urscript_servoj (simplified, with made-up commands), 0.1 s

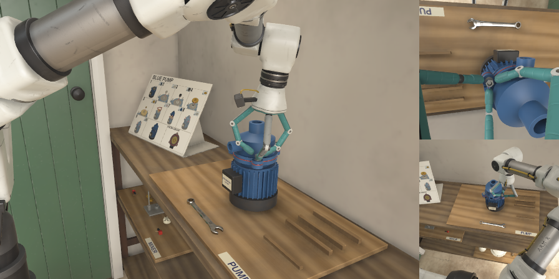R joints 126 32 -122 100 123 -68 -8, 597 -107 149, -5 16 -99, 46 88 12, 22, tips 0 -17 167, 16 9 167, -15 9 167. Torso joints 300. Camera 176 -743 460, 40 86 -31, 91 -42 1
servoj([2.2066, 0.5611, -2.1255, 1.7464, 2.1436, -1.1823, -0.1472])
rq_move(223)
set_thumb([0.000, -0.017, 0.167])
set_index([0.016, 0.009, 0.167])
set_middle([-0.015, 0.009, 0.167])
set_torso([0.300])

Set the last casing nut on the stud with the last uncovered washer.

servoj([2.2119, 0.5596, -2.1221, 1.7460, 2.1459, -1.1893, -0.1440])
rq_move(218)
set_index([0.019, 0.010, 0.167])
set_middle([-0.016, 0.009, 0.168])
